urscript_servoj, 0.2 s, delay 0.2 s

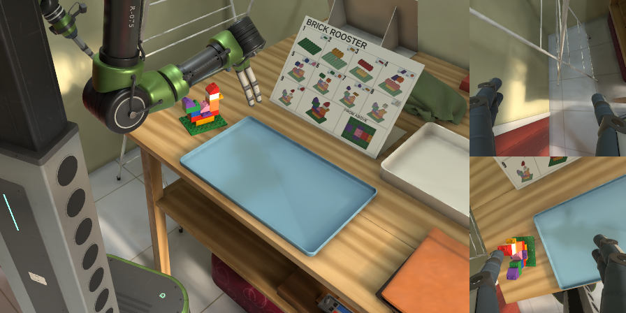R joints 26 -20 121 45 -76 96, 417 -291 217, 31 -7 -95, -62 -77 -15, 126, tips 0 -75 145, 12 74 146, -12 73 147. L joints 18 -12 110 29 -92 27, 487 281 193, 66 10 -74, -42 -78 -47, 126, tips 0 75 145, 12 -74 147, -12 -74 147. Torso joints 816. Base. Camera -657 -661 951, 71 25 -66, 36 -93 4
servoj([0.4602, -0.3524, 2.1078, 0.7804, -1.3209, 1.6696]) # right
rq_move(0) # right
set_thumb([0.000, -0.075, 0.145]) # right
set_index([0.012, 0.074, 0.146]) # right
set_middle([-0.012, 0.073, 0.147]) # right
servoj([0.3144, -0.2095, 1.9185, 0.4991, -1.5972, 0.4787]) # left
rq_move(0) # left
set_thumb([0.000, 0.075, 0.145]) # left
set_index([0.012, -0.074, 0.147]) # left
set_middle([-0.012, -0.074, 0.147]) # left
set_torso([0.816])
set_base([0.000, 0.000, 0.0000])

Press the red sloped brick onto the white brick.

servoj([0.4840, -0.3704, 2.1181, 0.7968, -1.3103, 1.6255]) # right
set_middle([-0.012, 0.074, 0.146]) # right
set_base([0.000, 0.000, -0.0004])
